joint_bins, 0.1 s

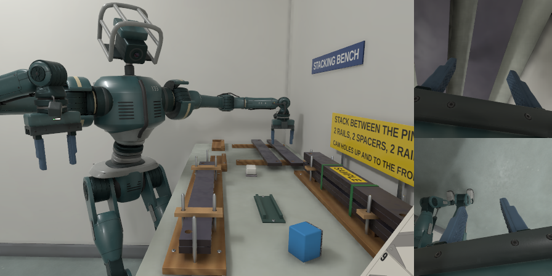R joints 88 76 -73 119 -83 103 35, 368 -340 172, 0 1 -100, 13 -99 -1, 56. L joints 118 100 -114 58 -96 91 -83, 231 752 74, -1 0 -100, 66 75 -1, 86. Torso joints 391. Base. Camera 1097 -457 335, -77 62 -16, 63 78 -1

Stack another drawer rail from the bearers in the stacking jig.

128 128 128 128 128 129 128 129 130 128 123 126 130 125 127 199 127 128 128 128
